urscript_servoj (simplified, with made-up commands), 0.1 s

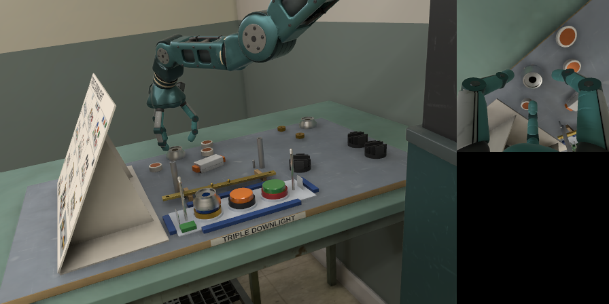R joints -41 47 45 -8 -53 -167, 546 383 887, 0 0 -100, -86 -50 1, 74, tips 0 -45 153, 39 23 152, -39 22 152. Torso joints 719. Base. Camera -470 389 1219, 92 -13 -36, -19 -98 -11
servoj([-0.7093, 0.8135, 0.7899, -0.1472, -0.9250, -2.9119])
rq_move(128)
set_thumb([0.000, -0.045, 0.153])
set_index([0.039, 0.023, 0.152])
set_middle([-0.039, 0.022, 0.152])
set_torso([0.719])
set_base([0.000, 0.000, 0.0000])

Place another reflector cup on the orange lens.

servoj([-0.7095, 0.8328, 0.6625, -0.1619, -0.8166, -2.8892])
rq_move(142)
set_thumb([0.000, -0.040, 0.153])
set_index([0.036, 0.021, 0.152])
set_middle([-0.035, 0.021, 0.152])
set_base([0.000, 0.000, -0.0002])
